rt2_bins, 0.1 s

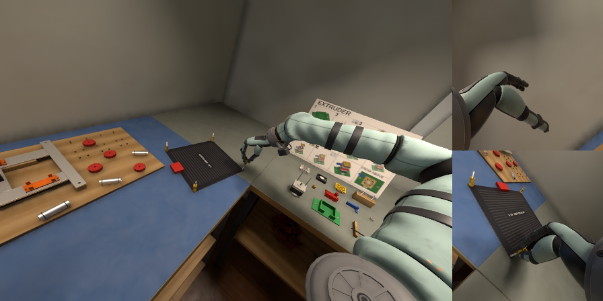R 477 -458 59, -1 0 -100, 95 31 -1, 2, tips 12 33 105, 20 46 106, 5 48 105. L 556 429 355, 69 13 -71, -70 -12 -70, 79, tips 12 7 104, 18 -85 106, 3 -85 105. Base. Head -42 20. Camera 250 -62 377, 54 -63 -56, -63 -74 23

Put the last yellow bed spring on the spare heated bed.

0 128 128 122 128 128 128 255 128 128 128 128 128 128 128 128 128 128 128 128 128 128 128 4 128 128 128 128 128 128 128 128 128 128 128 128 128 128
